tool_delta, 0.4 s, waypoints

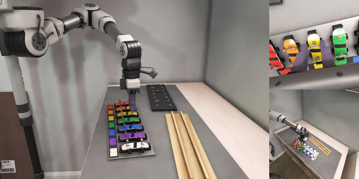R -15 315 740, 0 100 0, 14 0 -99, 24. Base. Camera 375, -1 31 95, 100 2 0

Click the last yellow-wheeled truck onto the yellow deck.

R501500506500500500476 B500500500
